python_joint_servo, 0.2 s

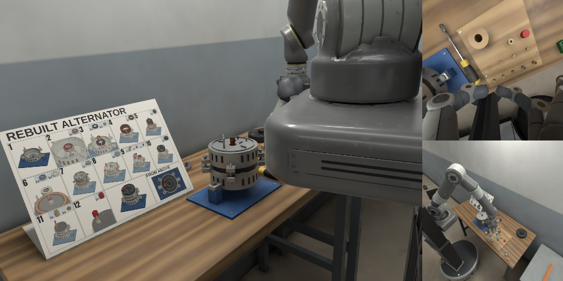R joints 68 33 4 118 -13 34 66, 266 -421 132, 0 1 -100, -71 -70 -1, 14, tips 0 -20 158, 30 125 156, 0 17 161, -30 125 157. Torso joints 855. Base. Camera 21 530 433, 47 -82 -31, -88 -48 -7
arm.servo_j([1.182, 0.581, 0.073, 2.059, -0.220, 0.588, 1.151])
arm.gripper.move(0.014)
arm.move_thumb(0.000, -0.020, 0.158)
arm.move_index(0.030, 0.125, 0.156)
arm.move_middle(0.000, 0.017, 0.161)
arm.move_ring(-0.030, 0.125, 0.157)
torso.move(0.855)
base.move(0.000, 0.000, 0.000)

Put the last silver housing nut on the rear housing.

arm.servo_j([1.228, 0.646, 0.031, 1.979, -0.197, 0.605, 1.256])
arm.move_index(0.030, 0.125, 0.157)
